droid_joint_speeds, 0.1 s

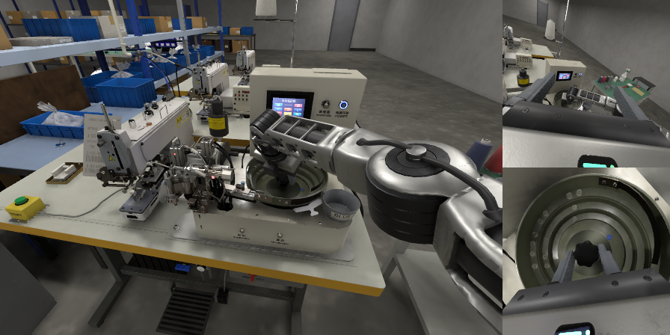R joints 89 -16 -111 27 -99 71 75, 647 3 889, 42 -22 -88, -46 -89 0, 44. L joints 74 53 7 134 -93 89 40, 330 208 1326, 81 -58 -7, -57 -81 10, 110. Torso joints 370. Camera 127 14 1262, 82 13 -56, 16 -99 0

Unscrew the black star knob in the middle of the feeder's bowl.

[0.16, 0.65, 0.06, 1.07, -0.05, -0.50, -0.72, 0.69, -0.06, 0.01, 0.08, -0.01, 0.03, 0.00, -0.03, 0.00, -0.001]
